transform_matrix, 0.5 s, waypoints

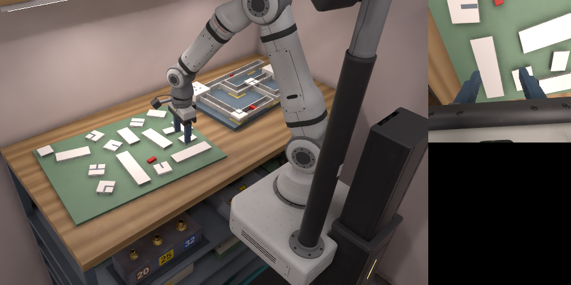R 472 123 965, 0 -1 -100, 99 -17 0, 60. Base. Camera -367 762 1744, 58 -54 -61, -66 -75 4
matrix: 0.167 0.986 -0.003 0.472 0.986 -0.167 -0.006 0.123 -0.007 -0.001 -1.000 0.965; gripper: 0.060
base: 0.000 0.000 0.000

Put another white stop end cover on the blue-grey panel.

matrix: 0.217 0.976 -0.005 0.439 0.976 -0.217 -0.001 0.234 -0.002 -0.004 -1.000 0.949
